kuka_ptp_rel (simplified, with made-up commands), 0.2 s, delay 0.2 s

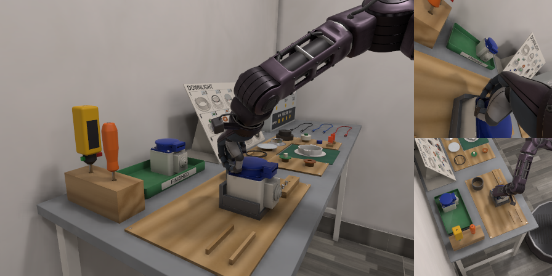R joints 118 5 -125 94 79 -67 100, 542 20 84, -2 -11 -99, 98 -20 0, 0, tips 15 29 91, 16 45 92, 5 37 57, -8 35 50, -18 34 46. Torso joints 547. Base. Camera 131 372 283, 80 -56 -23, -57 -82 0

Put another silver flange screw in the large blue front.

GRIP(8.5)
SET_thumb({thumb_x -0.5, thumb_y -5.5, thumb_z -0.7})
SET_index({index_x -0.6, index_y 6.6, index_z 0.0})
